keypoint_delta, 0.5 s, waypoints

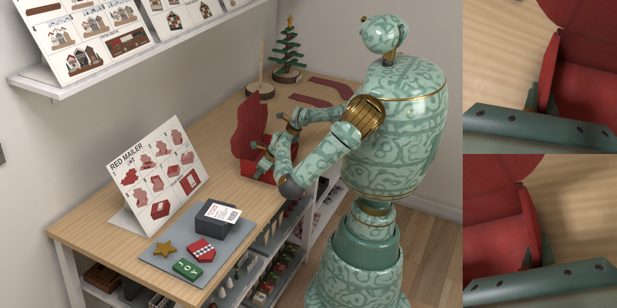R 226 1118 1799, -39 90 21, 46 0 89, 9. L 117 1117 1585, -40 89 21, 45 0 89, 9. Base. Camera 1143, 0 54 84, 100 -1 0

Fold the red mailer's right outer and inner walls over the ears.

R500508499493497497497498505 L501508500495498497499498505 B500500500
